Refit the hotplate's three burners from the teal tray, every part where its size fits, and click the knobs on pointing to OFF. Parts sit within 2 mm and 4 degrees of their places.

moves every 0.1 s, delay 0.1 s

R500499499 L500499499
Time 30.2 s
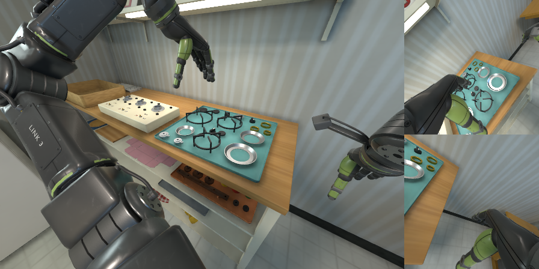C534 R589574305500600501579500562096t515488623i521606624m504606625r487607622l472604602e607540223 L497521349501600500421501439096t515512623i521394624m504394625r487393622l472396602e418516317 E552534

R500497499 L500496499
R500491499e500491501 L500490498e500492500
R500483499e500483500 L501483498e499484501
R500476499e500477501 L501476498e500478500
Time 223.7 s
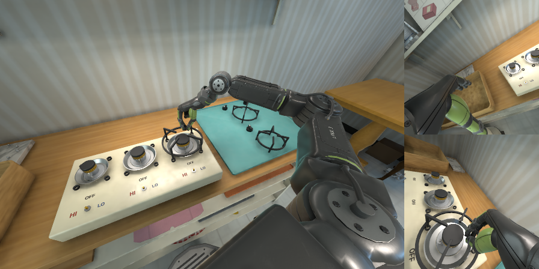C543 R484589358486597481409495540000t514539624i523553625m506553624r490543555l478542551e583556331 L380518241500600501551501414096t515512623i521394624m504394625r487393622l472396602e402513158 E468543

R501504499
R500505499
R500504500
R501502500
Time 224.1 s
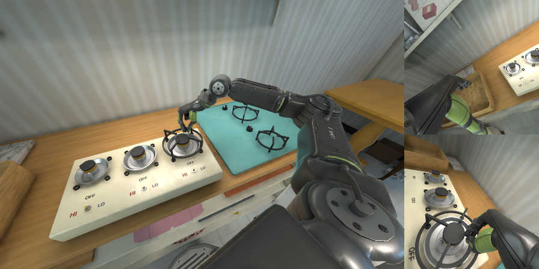C543 R484592358486597481409495541000t514539624i523553625m506553624r490543555l478542551e584556331 L380518241500600501551501414096t515512623i521394624m504394625r487393622l472396602e402513158 E468543

hold
R501499499
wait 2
Rt507543474i495478489m498481489
Rt502516494i498492497m499493497
Rt500499500i500501500m500501500
R500498500t500497500i500503500m500503500
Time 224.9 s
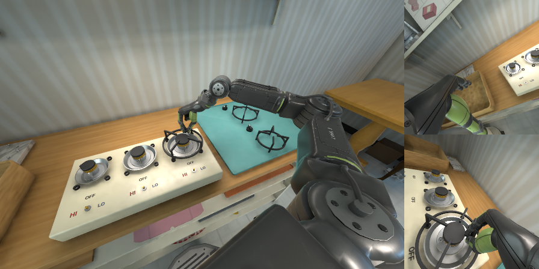C543 R485592358486597481409495541000t515538624i523554625m506554625r490543555l478542551e584557331 L380518241500600501551501414096t515512623i521394624m504394625r487393622l472396602e402513158 E468543

Rt500496500i500505500m500505500
R501496500t500490500i500512500m500512500r500498504l500498504
R503490501500501500500i500510500m500509500l500499503
R507484504501503500500t500494500r500498507l501498506
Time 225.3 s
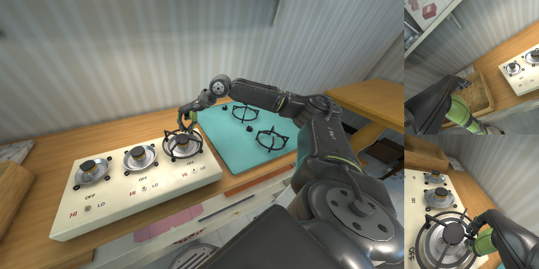C543 R485591358486597481409495541016t515531624i523562625m506562625r490542557l478541552e584557331 L380518241500600501551501414096t515512623i521394624m504394625r487393622l472396602e402513158 E468543

R521485513501510499500t500499500m500501501
R536489523502517498500r500500503l500500503
R545492530502521498500r500500502l500500502
R547494532502523497500r500500502l500500502
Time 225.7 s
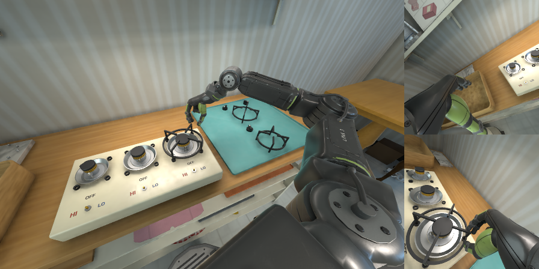C543 R493586364485598485416495553023t515528624i523566625m506565625r490541563l479540557e589555328 L380519241500600501551501414096t515512623i521394624m504394625r487393622l472396602e402513158 E468543

R548497533502524497500
R547498533502523497500r500500502
R547499533502523496500l501500501
R547499533502523495500r500499501
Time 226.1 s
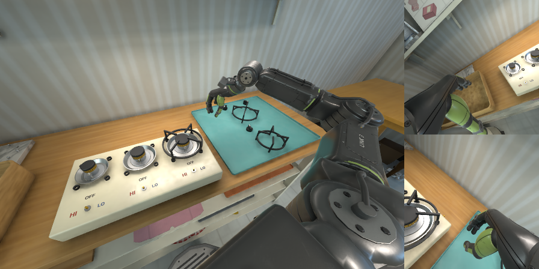C543 R517585381485599494443496582023t515528624i523566625m506565626r490541565l478539559e598554321 L380518241500600501551501414096t515512623i521394624m504394625r487393622l472396602e401513158 E468543

R546499533501523496500e505497494
R546500533501523496500e503497496
R547502533501523496500e500498499
R547504533500523496500e498500501
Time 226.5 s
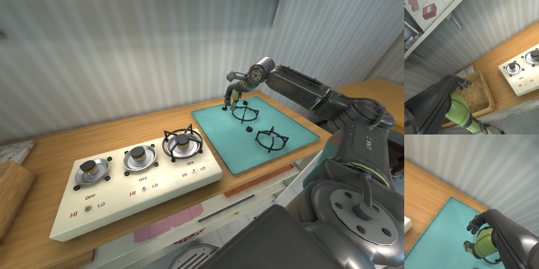C543 R538585395489599499474498597023t515528624i523566625m506565626r490540566l479539560e601553318 L380519241500600501551501414096t515512623i521394624m504394625r487393622l472396602e401514158 E468543

R546506533500523496500e495500505
R546509533500523496500e492500508
R544512533499523496500e488500510
R542515531499522496500
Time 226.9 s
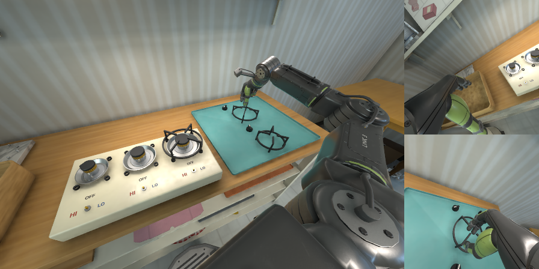C543 R559589410494600501510500600023t515528624i523566625m506565626r490540566l479539560e599553320 L380518241500600501551501414096t515512623i521394624m504394625r487393622l472396602e401513158 E468543

R536516527499519496500
R530516521499516497500
R518513513500510498500
R508510506501505498500
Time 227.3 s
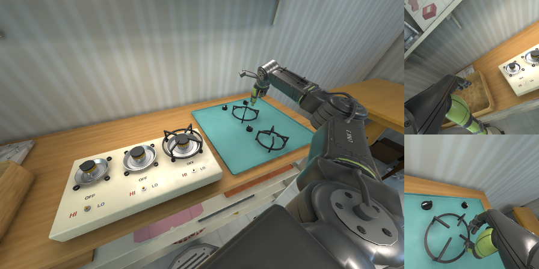C543 R574596420498600499536501593023t515528624i523566625m506565626r490540566l479539560e593554325 L380518241500600501551501414096t515512623i521394624m504394625r487393622l472396602e401513158 E468543

R502505502
hold
hold
hold
hold
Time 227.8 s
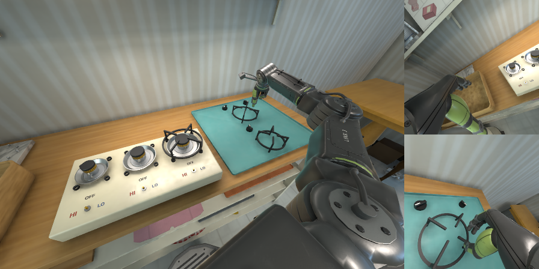C543 R576598422500600500538500592023t515528624i523566625m506565626r490540566l479539560e591555326 L380518241500600501551501414096t515512623i521394624m504394625r487393622l472396602e401513158 E468543

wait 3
R499507499501499501500t501503499i500498499m500498499
R499515498t501511498i500495499m500494498r500500498l500500498
R499517498t501505499i500498500m500497499r499500500l500499500
R500515499t501512497i500494499m500494498r500501498l500500498
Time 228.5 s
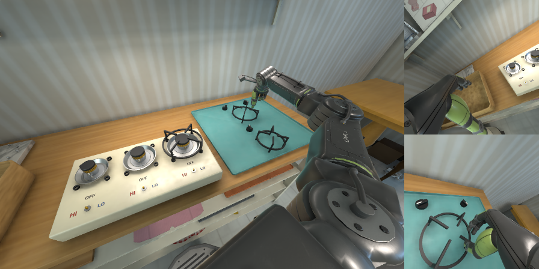C543 R575601422499600501537500593018t515531624i523564625m506563625r490540566l479539559e592556325 L380518241500600501551501414096t515512623i521394624m504394625r487393622l472396602e401513158 E468543

R500512499t499495502i500501501m500503501r500500501l500500501
R500508499t499494502
R500505499
R500503500
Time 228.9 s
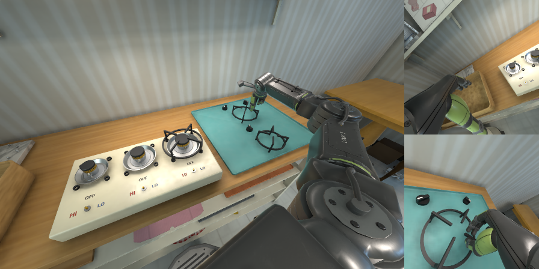C543 R575607421499600501537500593014t515533624i523562625m506562625r490540565l479539559e592557325 L380518241500600501551501414096t515512623i521394624m504394625r487393622l472396602e401513158 E468543

hold
hold
R499499499
hold
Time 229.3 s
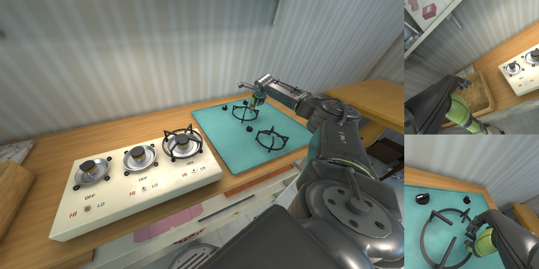C543 R575608422499600501537500593019t515530625i523563626m506564625r490540566l479539559e592558325 L380518241500600501551501414096t515512623i521394624m504394625r487393622l472396602e401513158 E468543

R500499499
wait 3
Rt500506500i500494500m500495500
hold
Rt500506500i500494500m500495500
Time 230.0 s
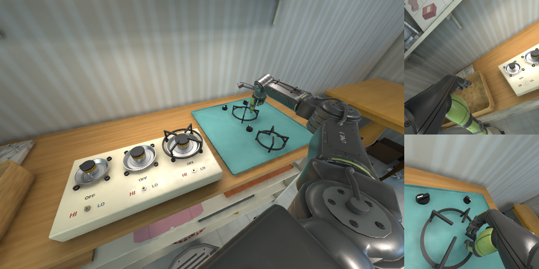C543 R575608422499600501537500593014t515532625i523561626m506562625r490540566l479539559e592558325 L380518241500600501551501414096t515512623i521394624m504394625r487393622l472396602e401513158 E468543

Rt500506500i500494500m500495500
Rt500505500i500494500m500495500
Rt500505500i500496500m500495500
Rt501511496i499492497m500495498
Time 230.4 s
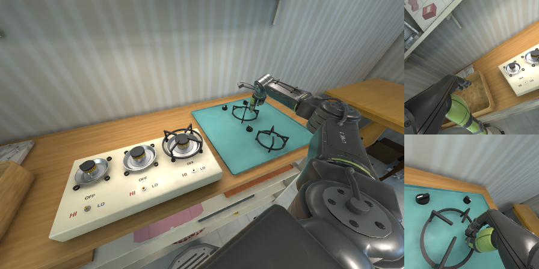C543 R575608422499600501537500593003t515538625i524556627m506556626r490540566l479539559e592558325 L380518241500600501551501414096t515512623i521394624m504394625r487393622l472396602e401513158 E468543

Rt504533483i496482491m499486491r500501498l500500498
Rt508549465i493473484m498477484r500500497
R499498499501499500500t510552459i492470482m497474482l501500497
Rt510552459r500500497
Rt510551460i492470482r500500497l501501498
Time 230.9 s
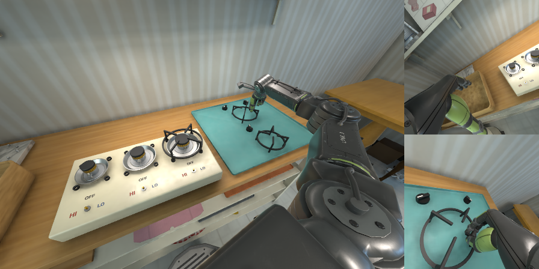C543 R575609421499600501537499593000t515541624i524554626m506555625r490540563l479539557e592558325 L380518241500600501551501414096t515512623i521394624m504394625r487393622l472396602e401513158 E468543

Rl501500498
Rr500500497l500500498
hold
Ri492469482r500501497l500500498
hold
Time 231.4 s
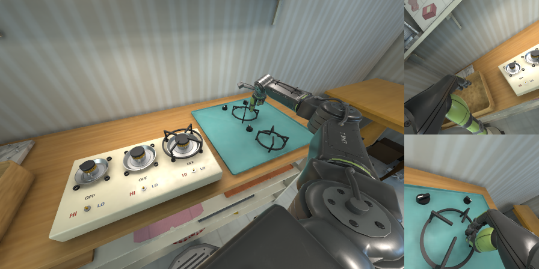C543 R575608421499600502537499593000t515541624i524554626m507555625r491540559l479540554e592558325 L380518241500600501551501414096t515512623i521394624m504394625r487393622l472396602e401513158 E468543

R500498499
Rr499501498l500501498
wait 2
R499489498r500502499l500501499
R496478497500499500500
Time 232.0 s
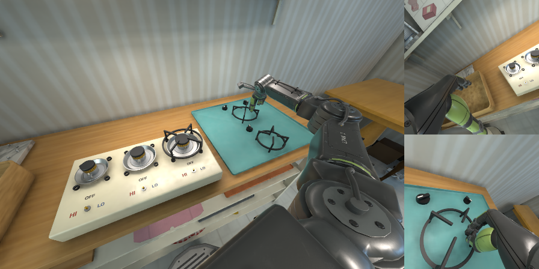C543 R575608421499600502537499593000t515541624i524554626m507555625r490541556l478541551e592558325 L380518241500600501551501414096t515512623i521394624m504394625r487393622l472396602e401513158 E468543

R487464491500494500500
R476453484500490501500
R468448479500487501500e507486494 Le500500500
R463450476501486501500
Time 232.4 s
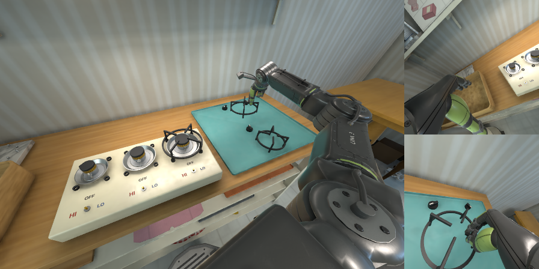C543 R568592417498600502527499596000t515541624i524554626m507555625r490543556l478541551e594555323 L380518241500600500551501414096t515512623i521394624m504394625r487393622l472396602e401513158 E468543

R458456473501485501500
R455462471500484501500
R451468469500484502500
R449473468500483502500
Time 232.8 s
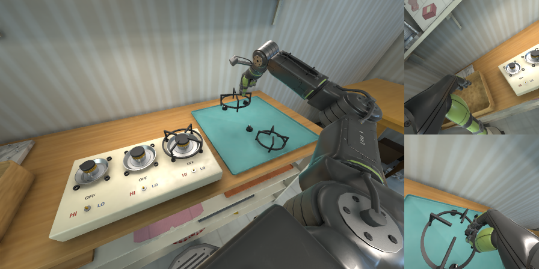C543 R550574405497600503504497600000t515541624i524554626m507555625r490543556l478541551e596551322 L380518241500600500551501414096t515512623i521394624m504394625r487393622l472396602e401513158 E468543

R448478467499483502500
R446482466499483502500e490493507
R446488466500483502500e490494507
R446491466500483502500e485495510
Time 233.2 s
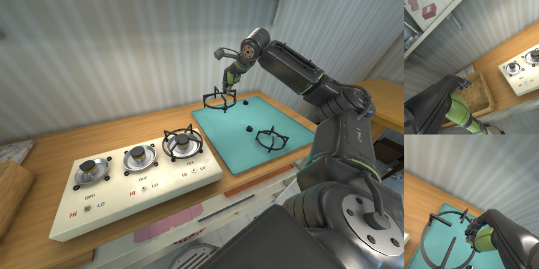C543 R527566391495600502479497598000t515541624i524554626m507555625r490543556l478541551e593548325 L380518241500600501551501414096t515512623i521394624m504394625r487393622l472396602e401513158 E468543

R446495466499483502500e483496511
R446496465500483502500e480496512
R446497465500483502500e479496512
R447498466499483501500e475496513
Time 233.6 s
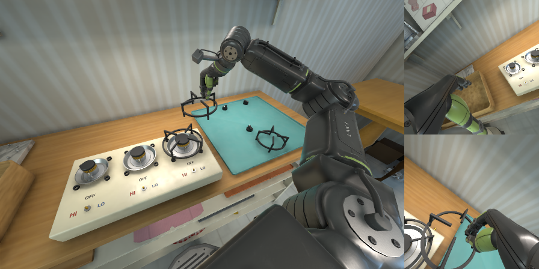C543 R503565376493600501454496589000t515541624i524554626m507555625r490543556l478541551e586546329 L380518241500600501551501414096t515512623i521394624m504394625r487393622l472396602e402513158 E468543

R447498466499483501500e472495513
R446499465499482502500
R447499466499483502500
R446501466499483502500
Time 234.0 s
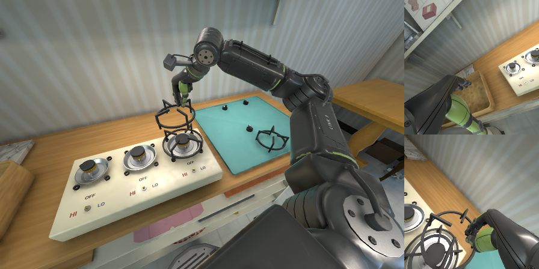C543 R479565362492600497433497574000t515541624i524554626m507555625r490543556l478541551e573544335 L380518241500600501551501414096t515512623i521394624m504394625r487393622l472396602e402513158 E468543

R447504466500483502500
R449511467499483502500e462501507
R453520469499484502500
R459529472499485501500t511551460i492468480
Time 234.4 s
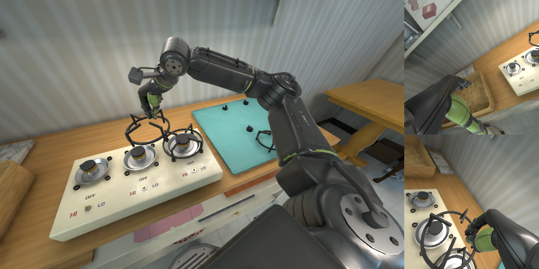C543 R455569347491599494416496554000t515541624i524554626m507555625r490543556l478541551e556545340 L380519241500600501551501414096t515512623i521394624m504394625r487393622l472396602e402513158 E468543

R472536481499488501500
R485537490500492502500
R496528496500496501500
R501516499500498501500
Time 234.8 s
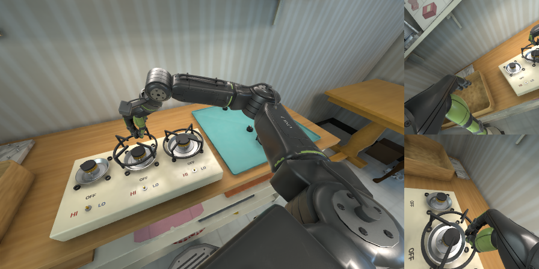C543 R444585340492599493408495540000t515541624i524554626m507555625r490543556l478541551e546552341 L380519241500600501551501414096t515512623i521394624m504394625r487393622l472396602e402513158 E468543

R502506500
hold
R501499500499500500500
hold
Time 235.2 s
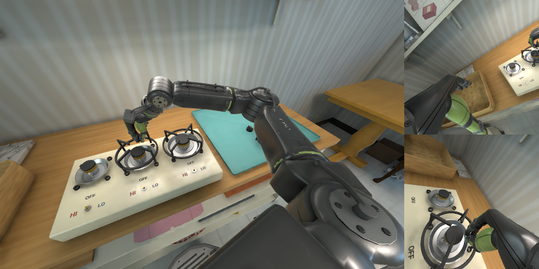C543 R444588340491599493408495539000t515541624i524554626m507555625r490543556l478541551e546555341 L380519241500600501551501414096t515512623i521394624m504394625r487393622l472396602e402513158 E468543

hold
hold
R502497499
R503497499
R504498500
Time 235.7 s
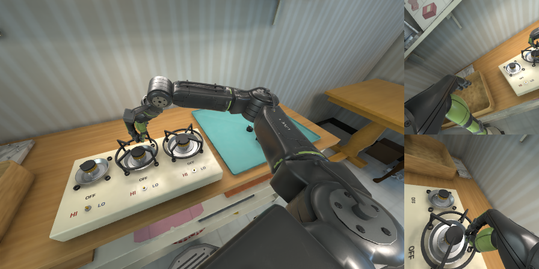C543 R444588340492599492408495539000t515541624i524554626m507555625r490543556l478541551e546555341 L380519241500600501551501414096t515512623i521394624m504394625r487393622l472396602e402513158 E468543

hold
hold
hold
hold
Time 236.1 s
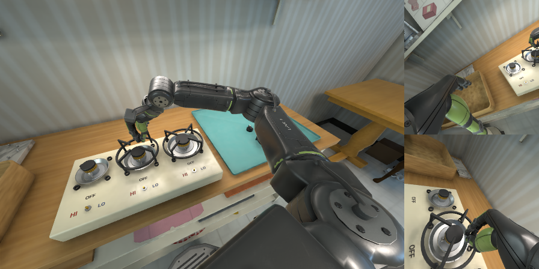C543 R444588340492599492408495539000t515541624i524554626m507555625r490543556l478541551e546555341 L380519241500600501551501414096t515512623i521394624m504394625r487393622l472396602e402513158 E468543

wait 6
R501501500499502502500
R501503501498503503500
R502503501
R502501500
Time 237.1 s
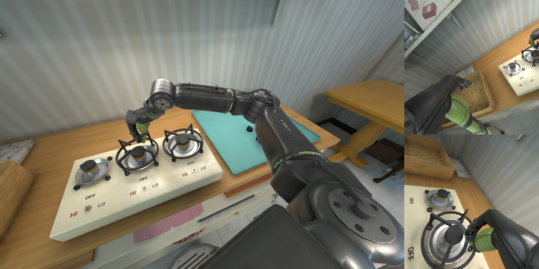C543 R444589340489599491409494541000t515541624i524554626m507555625r490543556l478541551e547556341 L380519241500600501551501414096t515512623i521394624m504394625r487393622l472396602e402513158 E468543

R502502499
R501503499
R501504499
R502505500
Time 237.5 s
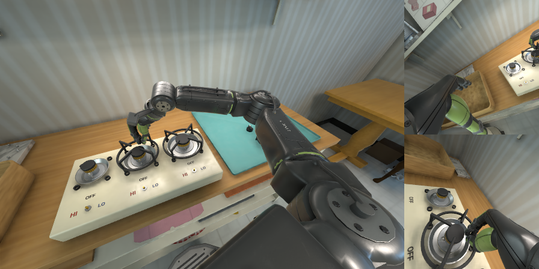C543 R444591340489599491409494541000t515541624i524554626m507555625r490543556l478541551e547557341 L380519241500600501551501414096t515512623i521394624m504394625r487393622l472396602e402513158 E468543

R502504500
R501503499
R501500499
hold
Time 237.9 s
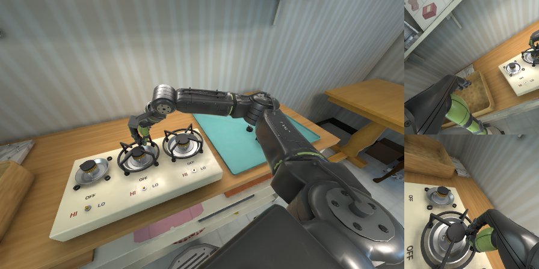C543 R444593340489599491409493541000t515541624i524554626m507555624r490543556l478541551e547559341 L380519241500600501551501414096t515512623i521394624m504394625r487393622l472396602e402513158 E468543

hold
Rt505530485i496483492m498486493
Rt500501500i500499500m500499500
R501499500t500498500i501502500m501502500
Rt502496500i502504500m503504500
